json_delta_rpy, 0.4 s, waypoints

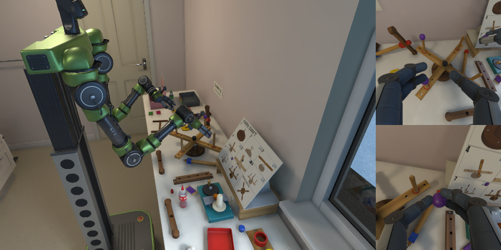R 637 -21 240, 69 -10 -72, 12 -96 25, 15, tips 0 -17 144, 12 12 146, -12 18 146. L 469 223 321, 74 -16 -65, -21 -98 0, 39, tips 0 29 145, 12 -28 147, -12 -28 146. Base. Camera 279 -1128 996, 18 84 -51, 98 -22 -2

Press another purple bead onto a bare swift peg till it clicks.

{"right": {"position": {"x": 21.9, "y": 60.7, "z": 2.0}, "rotation": {"roll": 0.1, "pitch": 0.1, "yaw": 8.3}, "grip": 0.00, "thumb": {"thumb_x": 0.0, "thumb_y": 25.1, "thumb_z": -12.0}, "index": {"index_x": 0.0, "index_y": -21.7, "index_z": -10.9}, "middle": {"middle_x": 0.0, "middle_y": -26.9, "middle_z": -12.9}}, "left": {"position": {"x": -0.2, "y": -0.5, "z": 0.2}, "thumb": {"thumb_x": 0.0, "thumb_y": 0.1, "thumb_z": 0.0}, "index": {"index_x": 0.0, "index_y": 0.1, "index_z": 0.0}, "middle": {"middle_x": 0.0, "middle_y": 0.2, "middle_z": 0.0}}, "base": {"forward": 0.1, "left": 0.3, "turn_left": 0.0}}
